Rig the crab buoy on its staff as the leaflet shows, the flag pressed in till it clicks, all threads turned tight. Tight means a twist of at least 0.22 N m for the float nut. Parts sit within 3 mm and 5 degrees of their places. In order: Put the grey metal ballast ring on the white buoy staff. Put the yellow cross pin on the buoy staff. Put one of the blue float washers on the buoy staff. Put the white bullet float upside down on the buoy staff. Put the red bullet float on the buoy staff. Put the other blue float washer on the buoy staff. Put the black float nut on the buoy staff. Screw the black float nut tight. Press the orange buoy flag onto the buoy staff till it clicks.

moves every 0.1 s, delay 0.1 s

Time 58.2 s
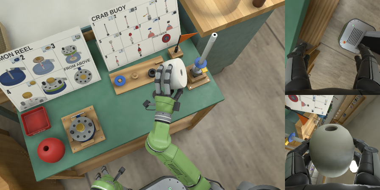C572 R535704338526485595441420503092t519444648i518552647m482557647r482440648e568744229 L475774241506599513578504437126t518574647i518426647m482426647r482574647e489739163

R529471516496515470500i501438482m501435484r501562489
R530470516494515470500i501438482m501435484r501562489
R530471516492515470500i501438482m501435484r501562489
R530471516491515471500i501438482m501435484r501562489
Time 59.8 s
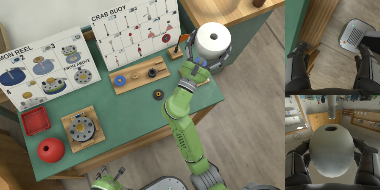C572 R563676355548475584413499549092t519444648i518552647m482557647r482440648e562734245 L475774241506599513578504437126t518574647i518426647m482426647r482574647e489739163

R516493529i502440483m502437485r502559490
R517500530i502440483m502437485r502559490
R516503526i502440484m502437486r502559491
R511507517i502440484m502437486r502559491
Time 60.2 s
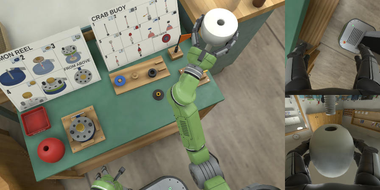C572 R568675366548475584413499550092t519444648i518552647m482557647r482440648e562731253 L475774241506599513578504437126t518574647i518426647m482426647r482574647e489739163

R505511507t499537497i502440484m502437486r502559491
R501511501i502440484m502437486r502559491
R500512499i502440483m502437485r502559490
R500515498i502440483m502437485r502559490
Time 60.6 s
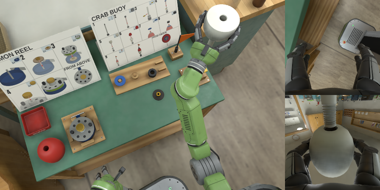C572 R570679370548475584413499549092t519444648i518552647m482557647r482440648e562733253 L475774241506599513578504437126t518574647i518426647m482426647r482574647e489739163

R500521498i502440483m502437485r502559490
R500531499i502440484m502437486r502559491
R500540499i502440484m502437486r502558491
R501545499i502440484m502437486r502558491
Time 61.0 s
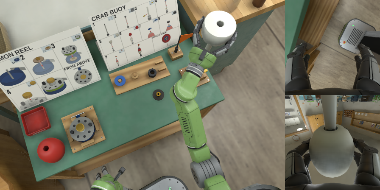C572 R570692370548475584413499549092t519444648i518552647m482557647r482440648e564737249 L475774241506599513578504437126t518574647i518426647m482426647r482574647e489739163

R501545499i502440484m502437486r502558491
R501545499i502440484m502437486r502558491
R500546498i502440484m502437486r502558491
R500546498i502440484m502437486r502558491
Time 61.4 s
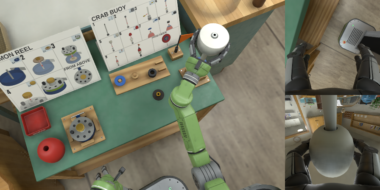C572 R571709370548475584413499549092t519444648i518552647m482557647r482440648e565742245 L475774241506599513578504437126t518574647i518426647m482426647r482574647e489739163

R500545499i502440484m502437486r502558491
R500543499i502440484m502437486r502558491
R500539499i502440484m502437486r503558491
R500529499i502440484m502437486r503558491
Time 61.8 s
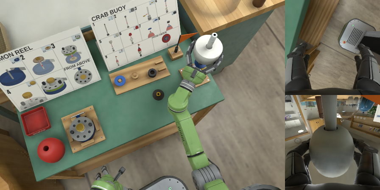C572 R570728369548475584413499549092t519444648i518552647m482557647r482440648e566746244 L475774241506599513578504437126t518574647i518426647m482426647r482574647e489739163

R501518499i502440484m502437486r503558491
R501508499i502440484m502437486r503558491
R500502499i502440484m502437486r503558491
Ri502440484m503437486r503558491
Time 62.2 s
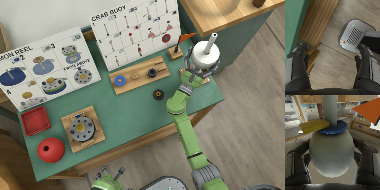C572 R570735370548475584413499549092t519444648i518552647m482557647r482440648e566746244 L475774241506599513578504437126t518574647i518426647m482426647r482574647e489739163

Ri502440484m503437486r503558491
Rt498537497i502440484m503436486r503558491
Ri502440484m503436486r503558491 L499500500500500501500
Ri503440484m503436486r503558491 L494500501500501503500
Ri503440484m503436486r503558491 L488500502501502506500
Ri503440483m503436485r503558490 L481500503502502509500
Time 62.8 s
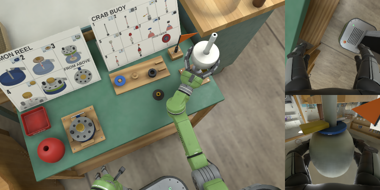C572 R570735370548475584413499549093t518444648i518552647m482557647r482440648e566746244 L473775242502599513577507436126t518574647i518426647m482426647r482574647e489739164

Ri503440483m503436485r503558490 L474500504502503513500
Ri503440483m503436485r503558490 L468498506502504516500
Rt499536497i503440484m503437486r503558491 L462495508502506519500
Ri503441484m503437486r503557491 L456492509502507523500e499501502
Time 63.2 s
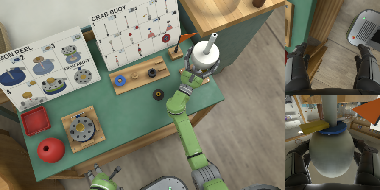C572 R570735370548475584413499549093t518444648i518552647m482557647r482440647e566746244 L460774245482597516570524433126t518574647i518426647m482426647r482574647e489740165

Ri503441484m503437486r503557491 L452487509501508526500e499500502
Ri503441485m503438487r503556492 L448481510500509529500e499501503
Rt499535498i503442485m503438487r503556492 L446474511499510532500e499502504
Ri503442485m503439487r503556492 L445465512498511536500e499502504
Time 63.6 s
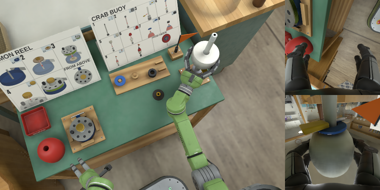C572 R570735370548475584413499549093t518444647i518552647m482557647r482440647e566746244 L441768249454586520551544426126t518574647i518426647m482426647r482574647e489741167

Ri503443485m503439487r503555492 L447456514497512538500e499502504
Ri503443485m503439487r503555492 L451449515494512540500e499502505
Ri502443485m503439487r503555492 L457441517492513542500
Ri502443486m503439488r503555493 L466435519489514544500
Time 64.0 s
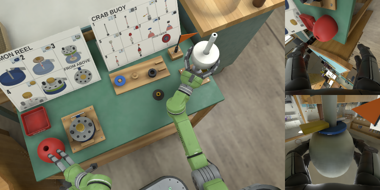C572 R570735370548475584413499549093t518444647i518552647m482557647r482440647e566746244 L418749255420554526510555417126t518574647i518426647m482426647r482574647e488741169

Ri502443486m503439488r503555493 L477430522487514546500
Ri502443486m503439488r503555493 L489428526484514548500
Ri502443485m503439487r503555492 L502429530482514549500
Ri502442485m503439487r503555492 L514433534479513549500
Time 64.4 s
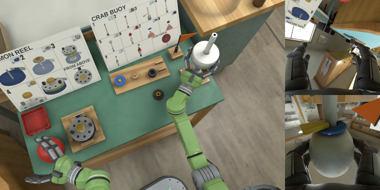C572 R570735370548475584413499549093t518444647i518552647m482557647r482440647e566746244 L410716267408497540460522411126t518574647i518426647m482426647r482574647e487743172

Ri502442485m503439487r503555492 L526440538477513549500
Ri502443485m503439487r503555492 L537451541475512550500
Ri502443485m503439487r503555492 L546465544473512550500
Ri502443486m503439488r503555493 L552479546471512550500
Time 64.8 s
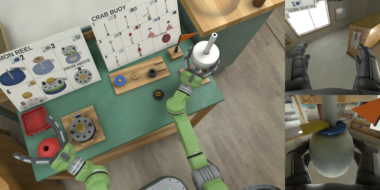C572 R570735370548475584413499549093t518444647i518552647m482557647r482440647e566746244 L421696282429462559451467419126t518574647i518426647m482426647r482574647e486744175

Ri502443486m503439488r503555493 L554496546470511549500
Ri502443486m503439488r503555493 L554512544469510548500
Ri502443485m502439487r503555492 L550526541468510547500
Ri502443485m502439487r503555492 L544538536467509545500e497500508
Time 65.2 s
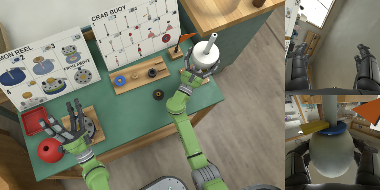C572 R570735370548475584413499549093t518444647i518552647m482557647r482440647e566746244 L444696302467458585484414451126t518574647i518426647m482426647r482574647e485744178

Ri502443485m502439487r503555492 L535546529467508543500e497501509
Ri502443485m502439487r503555492 L524552522467507541500e497501510
Ri502443486m502439488r503555493 L512551513468506538500e496500511
Rt499534498i502443486m502439488r503555493 L500547505469505535500
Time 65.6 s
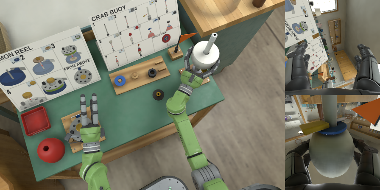C572 R570735370548475584413499549093t518444647i518552647m482557647r482440647e566746244 L457716314494489599538408493126t518574647i518426647m482426647r482574647e484745182

Ri502443486m502439488r503555493 L490540498471504532500
Rt499535498i502443486m502439488r503555493 L481534493473502529500
Ri502443485m502439487r503555492 L475526488475501526500
Ri502443485m502438487r503555492 L470518483477499523500e494496510
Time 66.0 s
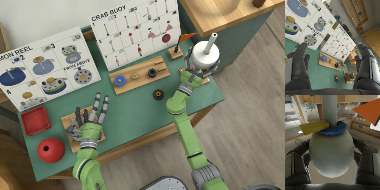C572 R570735370548475584413499549093t518444647i518552647m482557647r482440647e566746244 L452733313494526596574436522126t518574647i518426647m482426647r482574647e482742186

Ri502443485m502438487r503555492 L468512480479498521500e494496510
Ri502443485m502439487r503555492 L467507478480497518500e494496511
Ri502443486m502439488r503555493 L468503478482497516500
Ri502443486m502439488r503555493 L470501477484497514500
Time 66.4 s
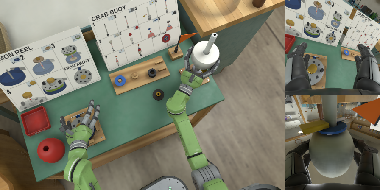C572 R570735370548475584413499549093t518444647i518552647m482557647r482440647e566747244 L439739305481549585587469538126t518574647i518426647m482426647r482574647e480741189

Ri502443486m502439488r503555493 L473499477485496512500
Ri502443485m502438487r503555492 L477497479487496509500
Ri502442485m502438487r503555492 L481497481490497507500
Ri502443485m502438487r503555492 L484497484492497506500
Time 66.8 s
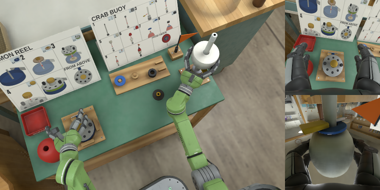C572 R570735370548475584413499549093t518444647i518552647m482557647r482440647e566747244 L427739295468561572588492546126t518574647i518426647m482426647r482574647e479739191

Ri502443485m502438487r502555492 L488497488494498505500
Ri502443486m502438487r502555493 L493498492496498503500
Ri502443486m502439487r502555493 L497499495
Ri502443486m502439488r502555493
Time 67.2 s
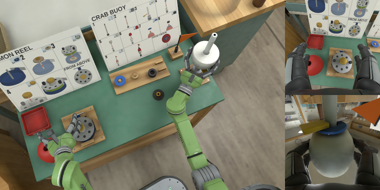C572 R570735370548475584413499549093t518444647i518552647m482557647r482440647e566747244 L423738291463564567587500549126t518574647i518426647m482426647r482574647e478738191

Ri502443485m502438487r502555492 L500499499
Ri502443485m502438487r502555492
Ri502443486m502438487r502555493
Rt499518501i501469498m501467499r501529501
Rt500501500i500500501m500500501r500500501
Rt500499500i500501500m500501500r500499500
Rt500499500i500501500m500501500r500499500
Rt500499500i500501500m500501500r500499500
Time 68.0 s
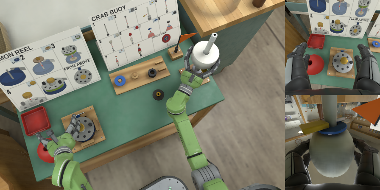C572 R570735370548475584413499549098t518441647i518555647m482560647r482437647e566747244 L423738291463564567587500549126t518574647i518426647m482426647r482574647e478738191

Rt500498500i500501500m500501500r500498500
Rt500490500i500513500m500509500r500491500
Rt500487499i500516499m500512500r500490500
Rt500491499i500512499m500508499r500494499
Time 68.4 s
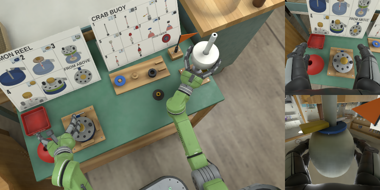C572 R570735370548475584413499549118t518432647i518566647m482569647r482429647e566747244 L423738291463564567587500549126t518574647i518426647m482426647r482574647e478738191

Rt500498499i500504499m500501499r500500499
Rt500501500r500503500
Rr500502500
R496499491
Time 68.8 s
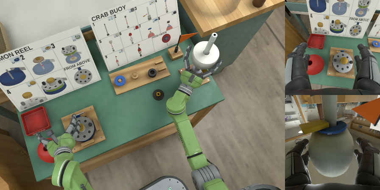C572 R570735369548475584413499549124t518430646i518570646m482570646r482430647e566747244 L423738291463564567587500549126t518574647i518426647m482426647r482574647e478738191

R488498476
R481497464
R478496458
R479494460501501501500
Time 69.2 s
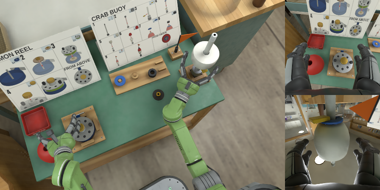C572 R564734357548476584413499549124t518430646i518570646m482570646r482430647e567748235 L423738291463564567587500549126t518574647i518426647m482426647r482574647e478738191

R482491464504501504500
R487485471508500510500
R493478477512500516500
R496470480517501521500
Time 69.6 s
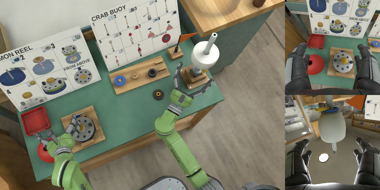C572 R558728345551474582414483548124t518430646i518570646m482570646r482430647e569748229 L423738291463564567587500549126t518574647i518426647m482426647r482574647e478738191

R497464481520501525500
R497460482521500528500
R497458484521500530500
R498458488521500530500
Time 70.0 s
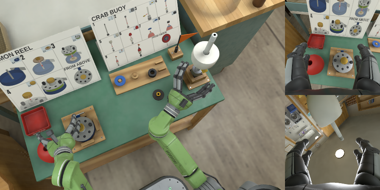C572 R557713338561474575429440537124t518430646i518570646m482570646r482430647e566747233 L423738291463564567587500549126t518574647i518426647m482426647r482574647e478738191

R498457493520499531500
R499456500518497531500
R500456507516495531500
R502459513513493528500
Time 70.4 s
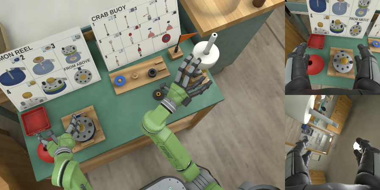C572 R556696337568484572463408515124t518430646i518570646m482570646r482430647e558744242 L423738291463564567587500549126t518574647i518426647m482426647r482574647e478738191

R504464518509492524500
R508475520507491523500
R513488519506491526500
R519503515505491529500
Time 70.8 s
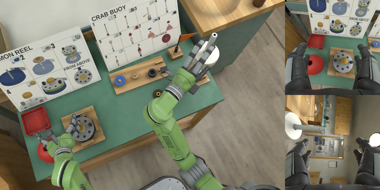C572 R559686346563499578496400501124t518430646i518570646m482570646r482430647e554739250 L423738291463564567587500549126t518574647i518426647m482426647r482574647e478738191

R525515509503492533500
R530527503501493534500
R533534499499494535500
R534540497497494535500
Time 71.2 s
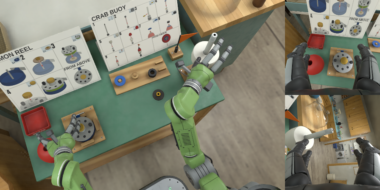C572 R572699348546527584549413501124t518430646i518570646m482570646r482430647e561740249 L423738291463564567587500549126t518574647i518426647m482426647r482574647e478738191

R534543495496494535500
R534545493494495534500 L495505493500503501500
R534546491493495533500 L487514483502507502500
R533546490492495532500 L479523472505510502500
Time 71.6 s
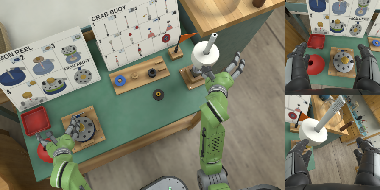C572 R584716346525548584580440510124t518430646i518570646m482570646r482430647e571742241 L421741289465563569590500545126t518574647i518426647m482426647r482574647e479739189

R533548490492495531500 L474527466507512502500
R532547490492495530500 L472529463507513503500
R531546490492495528500 L471530464507513503500
R527540491492496524500 L474527467506512502500
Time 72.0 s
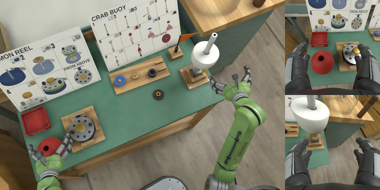C572 R596736342496562579596480521124t518430646i518570646m482570646r482430647e576742235 L410752275477555580596500528126t518574647i518426647m482426647r482574647e482743180

R521531493494497518500 L478521473505510502500
R514519495496498511500 L486514482504507502500
R506508497498499505500 L493506491
hold
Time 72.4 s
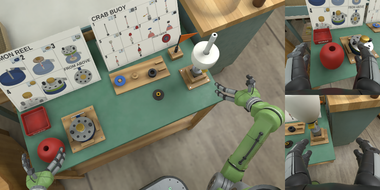C572 R602745340481564574597500524124t518430646i518570646m482570646r482430647e579742236 L404759267485550585598500517126t518574647i518426647m482426647r482574647e480745180

R500500499
hold
hold
L500512505
L499524511
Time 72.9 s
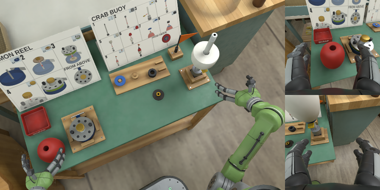C572 R602745340482564574597500524124t518430646i518570646m482570646r482430647e579742236 L404759267484550585598501518126t518574647i518426647m482426647r482574647e480745180

R500499499 L498530514500500499500
L498529514
L498529512
L498527510
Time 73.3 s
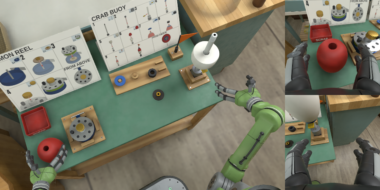C572 R602745340482564574597500524124t518430646i518570646m482570646r482430647e579742236 L403771273485550585598500517126t518574647i518426647m482426647r482574647e478747182

L499522506
L500517502
L501510500
hold
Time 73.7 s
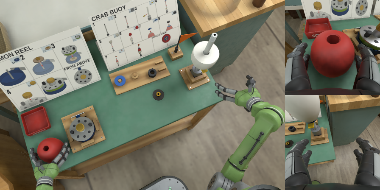C572 R602745340482564574597500524124t518430646i518570646m482570646r482430647e579742236 L402780276485550585598500517126t518574647i518426647m482426647r482574647e477748182

hold
hold
Lt500494500i500506500m500506500r500494500
Lt500489500i500511500m500511500r500489500
Lt500489500i500512500m500512500r500488500
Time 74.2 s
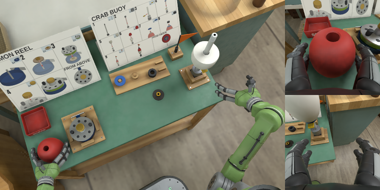C572 R602745340482564574597500524124t518430646i518570646m482570646r482430647e579742236 L402780276485550585598500518120t518568647i518432647m482432647r482568647e477748182

Lt500491500i500511500m500511500r500489500
Lt500493500i500510500m500510500r500490500
Lt500494500i500504500m500499500r500501500
Lt500495500i500499500
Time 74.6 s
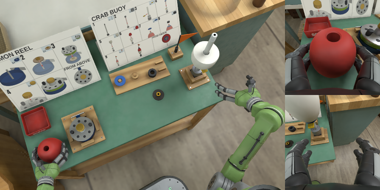C572 R602745340482564574597500524124t518430646i518570646m482570646r482430647e579742236 L402780276485550585598500518099t518558647i518442647m482439647r482561646e477748182

Lt500491502i500523500m500525501r500474501
Lt500474501i500549494m500551495r500449495
Lt500459497i500567482m500568484r500433484
Lt500458496i500563483
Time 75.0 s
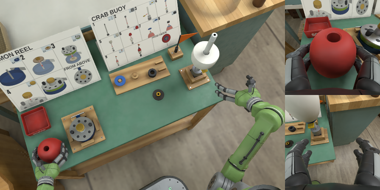C572 R602745340482564574597500524124t518430646i518570646m482570646r482430647e579742236 L402780276485550585598500518094t519556648i518446647m482442647r482559647e477748182

Lr500433483
Lt500459495
Lm500564485r500434484
Lt500461496i500560485m500562486r500436485
L500492499t499465497i500556487m500559488r500439487
L501479499t499467498i500554489m500557490r500442489
L502466499t500468498i500552490m500554491r500444490
L506460499500502500500t500469499i500550491m500552492r500446492
